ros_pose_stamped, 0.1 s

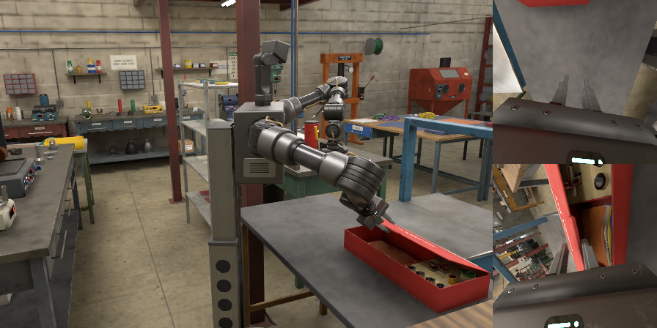R 510 -177 202, 68 34 -65, -58 -29 -76, 26. L 356 216 282, 1 0 -100, -98 -21 -1, 24. Base. Camera 148 -1516 773, -11 96 -25, 99 10 -3
right_pose: {position: {x: 0.5095, y: -0.1769, z: 0.2015}, orientation: {x: -0.773, y: 0.475, z: -0.220, w: 0.358}}
right_gripper: {position: 0.0263}
left_pose: {position: {x: 0.3558, y: 0.2163, z: 0.2825}, orientation: {x: -0.777, y: 0.630, z: -0.002, w: 0.003}}
left_gripper: {position: 0.0242}
base: {forward: 0.0000, left: 0.0000, turn_left: 0.000}

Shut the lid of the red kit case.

right_pose: {position: {x: 0.5002, y: -0.1813, z: 0.1780}, orientation: {x: -0.765, y: 0.471, z: -0.229, w: 0.376}}
right_gripper: {position: 0.0262}
left_pose: {position: {x: 0.3559, y: 0.2169, z: 0.2821}, orientation: {x: -0.777, y: 0.630, z: -0.002, w: 0.003}}
